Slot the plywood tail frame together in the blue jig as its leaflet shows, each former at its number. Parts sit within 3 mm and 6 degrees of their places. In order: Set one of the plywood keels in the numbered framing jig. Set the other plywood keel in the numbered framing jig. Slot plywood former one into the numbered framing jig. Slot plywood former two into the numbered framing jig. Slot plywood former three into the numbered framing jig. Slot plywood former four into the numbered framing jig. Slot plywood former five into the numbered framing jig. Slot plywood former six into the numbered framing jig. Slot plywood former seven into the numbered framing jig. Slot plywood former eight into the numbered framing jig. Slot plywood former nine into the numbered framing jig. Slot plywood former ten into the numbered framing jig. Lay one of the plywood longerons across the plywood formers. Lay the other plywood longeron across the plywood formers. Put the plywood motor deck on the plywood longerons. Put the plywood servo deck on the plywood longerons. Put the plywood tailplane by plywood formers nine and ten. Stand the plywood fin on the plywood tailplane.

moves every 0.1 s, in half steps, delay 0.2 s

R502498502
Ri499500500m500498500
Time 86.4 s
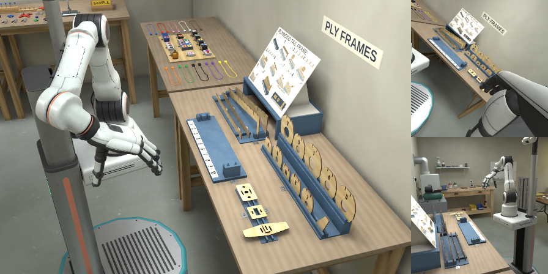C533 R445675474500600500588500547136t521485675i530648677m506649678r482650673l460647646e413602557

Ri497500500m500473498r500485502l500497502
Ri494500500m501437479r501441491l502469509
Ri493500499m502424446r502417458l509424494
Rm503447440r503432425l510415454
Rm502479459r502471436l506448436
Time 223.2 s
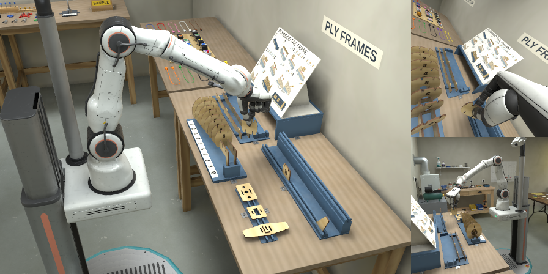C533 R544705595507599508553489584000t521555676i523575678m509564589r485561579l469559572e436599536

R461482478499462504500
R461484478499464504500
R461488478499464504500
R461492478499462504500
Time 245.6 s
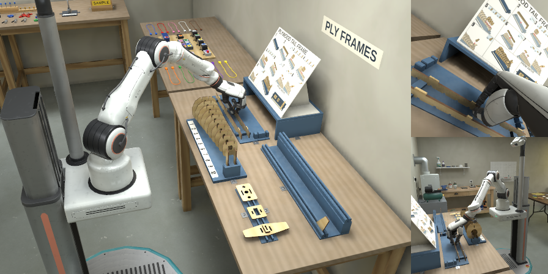C533 R536747684511599502597488519000t521556676i523576678m509561601r486557590l470556581e453634594

R494460492m500500496r500501496l500501497
R490450480t502514495m500500496r499501496l500501497
R482438460
R473432436m500500496r499501496l500501497
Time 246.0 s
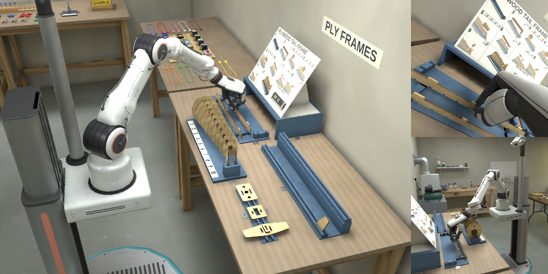C533 R535738682512599502597488519000t521556676i523576678m509562594r486558584l470558576e451629590

R468428421
R465432416m500501497r500502498l500501498
R464436414
R464440414497502503500m500502498r500502499
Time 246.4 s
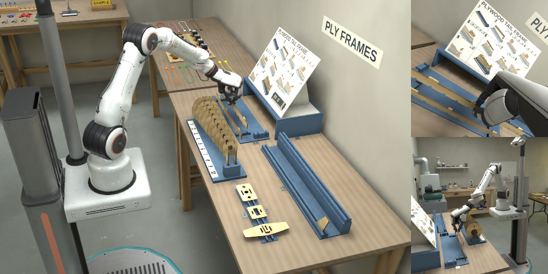C533 R529726669512599503597487519000t521557676i523576678m509562591r486559581l469559573e446617580

R463442411
R462446409
R460450406
R460454406
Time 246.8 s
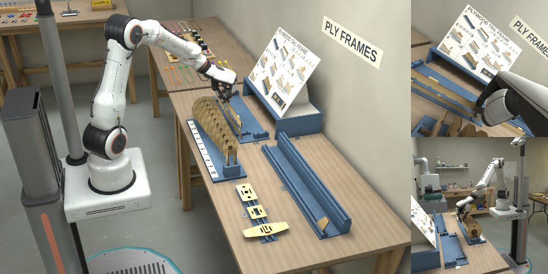C533 R521713651512599503597488519000t521557676i523576678m509564589r486561580l469559572e436605563

R459460403
R459468399
R465488412497502503500
R474512434
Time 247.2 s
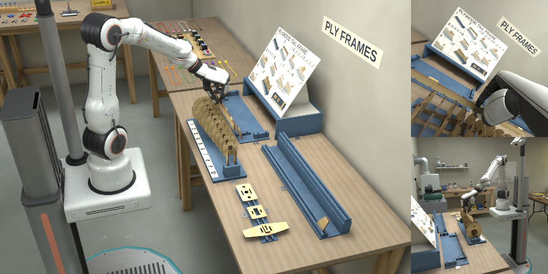C533 R512704630512599503597488519000t521557676i523576678m509564589r486561580l469559572e425598543

R486528461
R495530484
R499522496
R499516497
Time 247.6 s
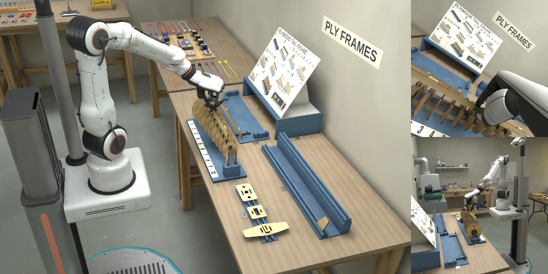C533 R507706618511599502598489518000t521557676i523576678m509564589r486561580l469559572e417597532

R499508497
hold
hold
hold
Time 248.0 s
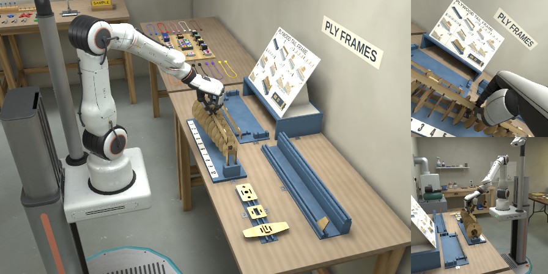C533 R507710618511599501598489518000t521557676i523576678m509564589r486561580l469559572e418597533

R500504500
R500510500
R501512498
R501512498
R501512498
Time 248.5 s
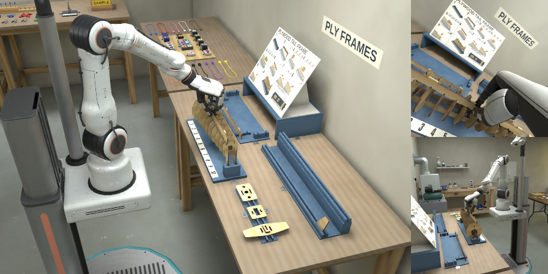C533 R507711619510599501598490518000t521557676i523576678m509564589r486561580l469559572e419597534

R501512498
hold
hold
R499498497
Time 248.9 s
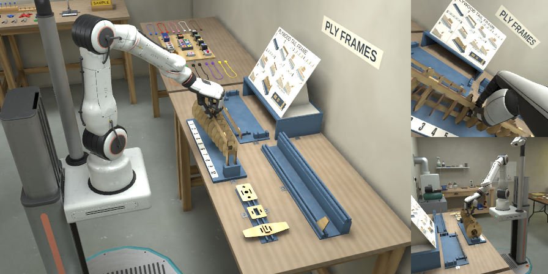C533 R508714619510599501598490518000t521557676i523576678m509564589r486561580l469559572e420597536

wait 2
R499504497
R499510497
R501510498
R501506498
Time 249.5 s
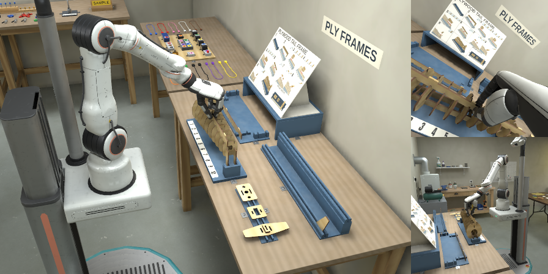C533 R507715619511599501598489518000t521557676i523576678m509564589r486561580l469559572e421597536

hold
hold
R501498498
hold
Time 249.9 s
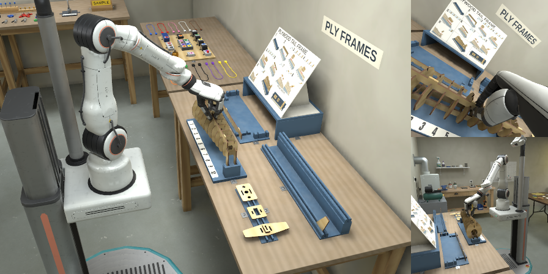C533 R508716619511599501598489518000t521557676i523576678m509564589r486561580l469559572e421597537

hold
hold
Rt502511497i502488496
Rt501505499i501495499
Rt500499500i500501500
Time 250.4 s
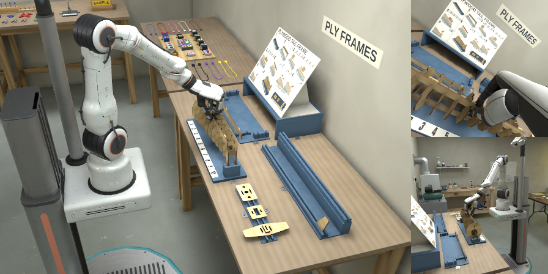C533 R508716619510599501598489518000t521557676i523576678m509564589r486561580l469559572e421597537

R499500497
Rt500499499i500502499
Rt500498500i499502500
Rt500496500i499505500m500500501r500500501l500500501
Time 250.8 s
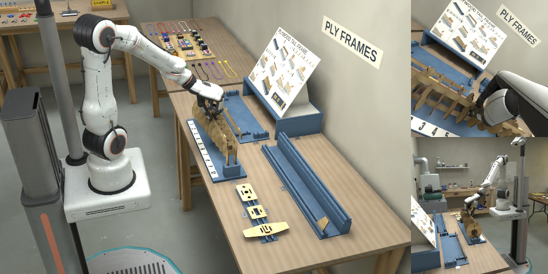C533 R508716619510599501598489518000t521555676i523578678m509564589r486561580l469559572e421597537

Rt500495500i499505500m500500503r500498506l500499502
Rm500498510r500498505l501497507
Rm500495509r500496506l501498504
Rm499499509r500499507l501498507
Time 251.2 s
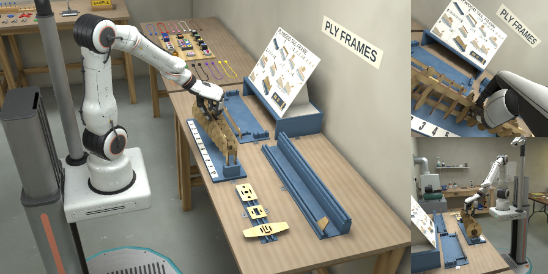C533 R508716619510599501598489518001t521551676i523582678m509564590r486560582l469559573e421597537

R499482497t500500501m499502505l501499506
R501462498m499502505r500501505l501499505
R503448510r500500503
R507448523l500500501
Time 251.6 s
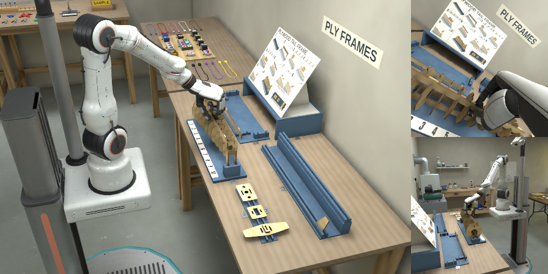C533 R508715619511599501598489518003t521549676i522584678m509562601r486557591l470555582e420597536

R515460554m500499502
R526478585
R531500602m500500501
R532516602503500499500
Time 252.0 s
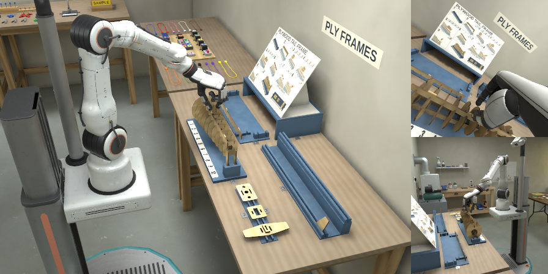C533 R509704625511599502598489518002t521549677i522584678m509562605r486557593l470555584e420597536

R532526598
R530532597503498497500
R529542595
R528550590
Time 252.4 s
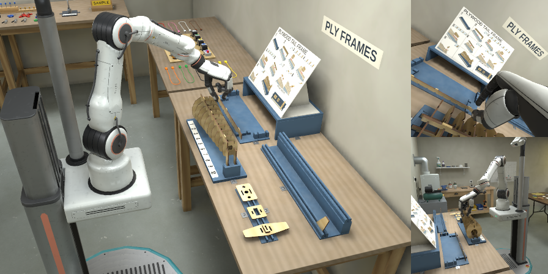C533 R517708650510599501598490518002t521549677i522584678m509562606r486557594l469555584e434603560

R527558588
R523566580
R521576567
R517584555503498497500
